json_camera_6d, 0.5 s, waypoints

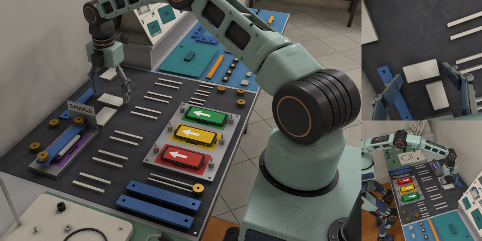R -228 -85 1188, 0 79 62, 91 26 -33, 102. Base. Camera 1477, 0 -79 -62
{"arm": {"position": [-0.228, -0.085, 1.188], "rotation": [0.420, -0.560, 0.714, 0.907, 0.258, -0.332], "gripper": 0.102}, "base": [0.000, 0.000, 0.000]}

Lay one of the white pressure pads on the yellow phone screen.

{"arm": {"position": [-0.227, -0.077, 1.195], "rotation": [0.421, -0.561, 0.713, 0.907, 0.259, -0.331], "gripper": 0.102}, "base": [0.000, 0.000, 0.000]}
